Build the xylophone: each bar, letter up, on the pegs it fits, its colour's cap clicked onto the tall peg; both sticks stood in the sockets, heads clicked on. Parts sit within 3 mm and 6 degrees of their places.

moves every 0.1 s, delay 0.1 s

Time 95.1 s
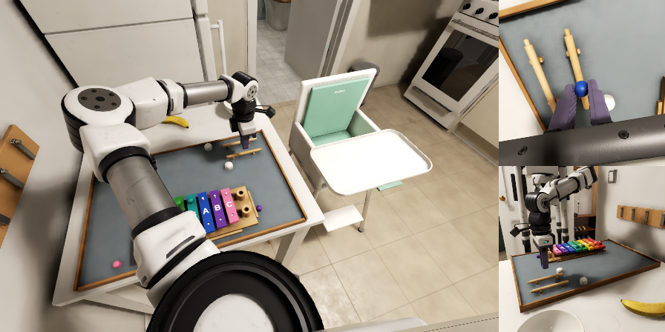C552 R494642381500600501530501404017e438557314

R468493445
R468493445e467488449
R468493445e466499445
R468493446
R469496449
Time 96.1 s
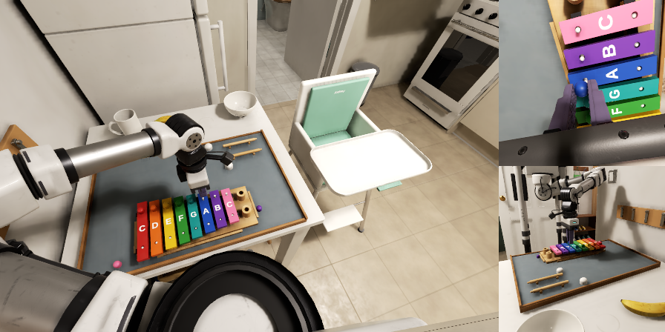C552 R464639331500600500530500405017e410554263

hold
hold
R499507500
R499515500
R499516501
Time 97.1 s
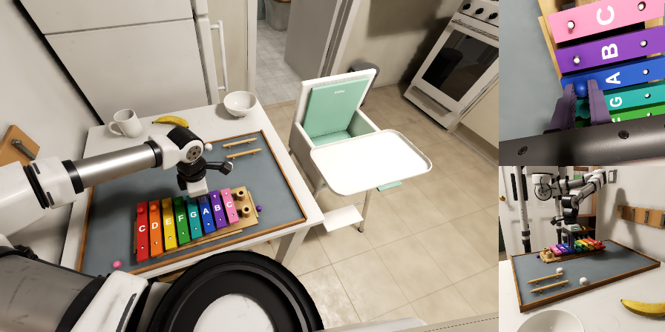C552 R464646331500600500530500405017e410557265

hold
hold
R499505500
R499507500
hold
R499506500500500500500
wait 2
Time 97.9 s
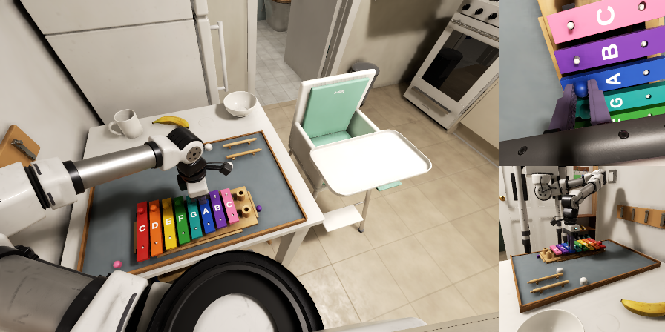C552 R464647331500600500530500405017e409557265

R499503500
R499501500500500500510
R499500500500500500507
hold
hold
R500499500500500500509
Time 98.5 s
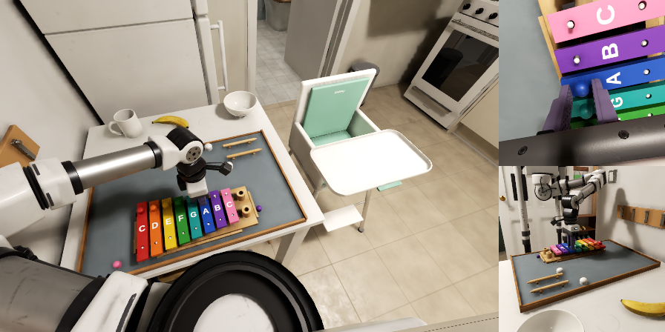C552 R464646331500600500530500405024e410557265

R500491500
R502484500
R511483499
R523488498
R540495498
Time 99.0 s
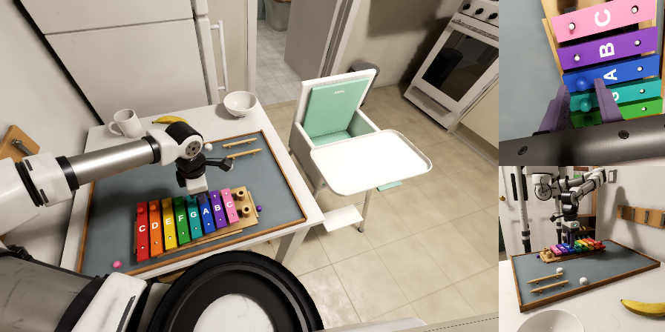C552 R465642331500600500530500405033e410554265

R552500497
R559504496
R561507496
R558512496
R551516496
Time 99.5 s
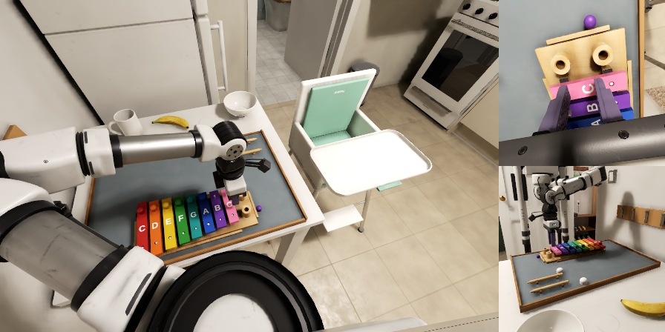C552 R494642329500600500530500405033e420555291

R535519497
R520518499
R508512500
hold
hold
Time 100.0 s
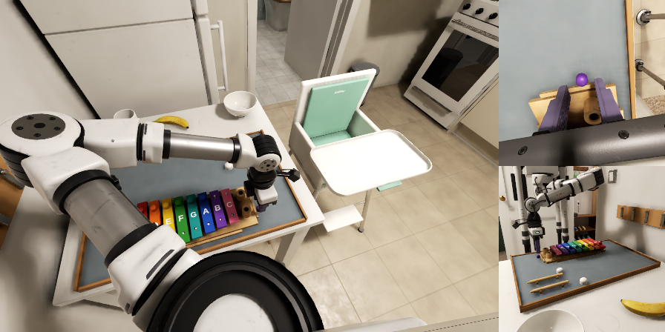C552 R507650327500600500530500405033e426560302

hold
R500513500
R500524500
R500522500
R500512500500500500467
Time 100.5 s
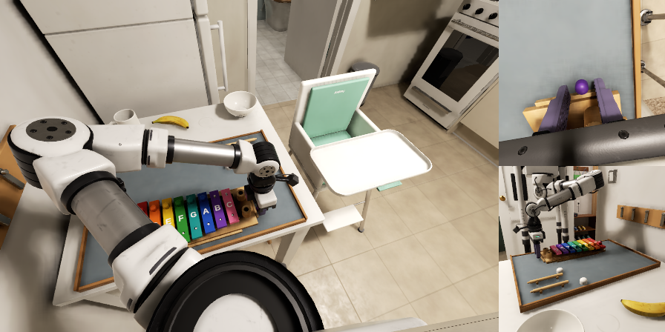C552 R507656327500600500530500405033e427563303

hold
R500501500
hold
hold
hold
R500498500
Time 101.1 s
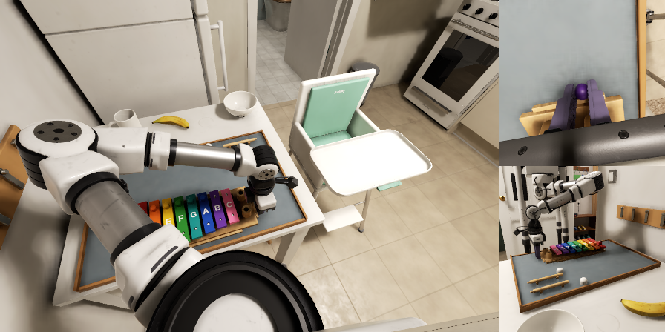C552 R507658327500600500530500405016e427565304

R499489500
R497478500
R487467502
R474462504e483478467
R458467506
